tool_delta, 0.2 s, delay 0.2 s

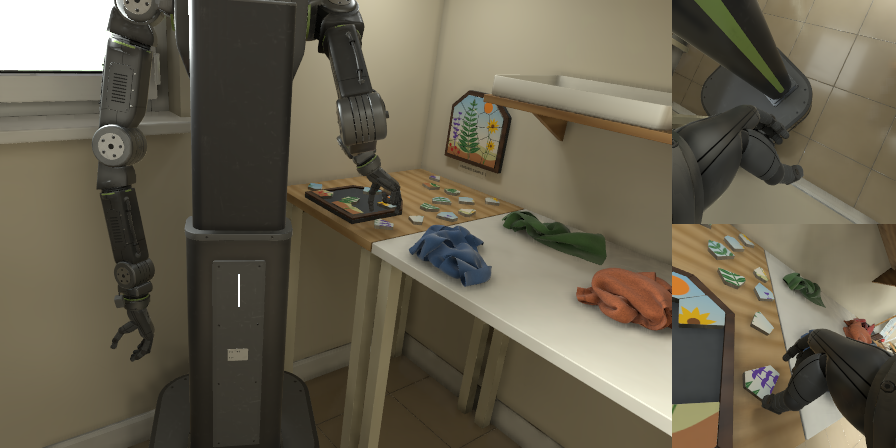R 168 483 1361, 0 100 0, 100 0 -5, 36, tips 13 6 105, 12 73 106, 5 36 62, -9 34 56, -18 33 50. L -445 805 1108, -58 80 -19, -80 -60 -8, 40, tips 13 -13 104, 18 -66 105, 3 -66 106, -10 -66 102, -23 -68 92. Base. Camera 1335, 3 37 93, 100 -8 0

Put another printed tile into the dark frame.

R498504506500500503499t500500500i500500500m500500500r500500500l500500500 L500500500500500500499t500500500r500500500l500501500 B500500500
